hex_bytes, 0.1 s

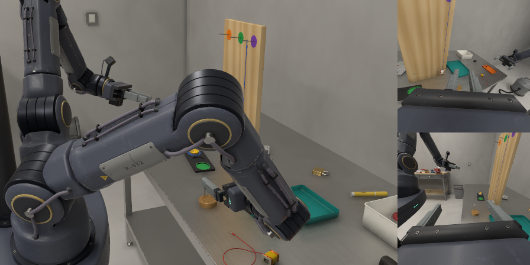R 78 435 889, -42 7 91, 90 -10 42, 110. L -162 360 1275, 95 19 -27, -23 -18 -96, 24. Camera 1433, 1 35 94, 100 -1 0

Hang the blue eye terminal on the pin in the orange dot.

8008008008008008000008DD7EB8BC7AA79D7EDC8A
